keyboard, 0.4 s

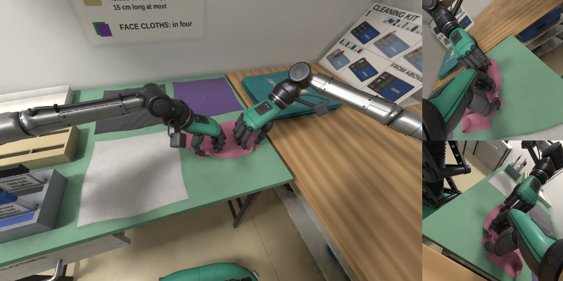R 140 402 334, -2 100 -6, -93 -4 -37, 33, tips 15 24 124, 21 71 125, 4 72 125, -13 73 122, -28 75 109. L 7 403 300, 4 100 -3, -94 3 -35, 33, tips 15 -24 124, 21 -72 125, 4 -72 125, -12 -73 122, -27 -74 109. Base. Head -10 38. Camera 1218, 3 76 64, 100 -4 0

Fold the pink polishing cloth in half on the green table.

R> a1 s1 x10 thumb 1 8 -1 index 0 -3 0 middle 0 -3 -1 ring 0 -7 0 little 0 -6 0 L> d2 x28 thumb 2 -23 -6 index 0 11 -3 middle 0 6 -2 ring 0 2 0 little 0 2 0
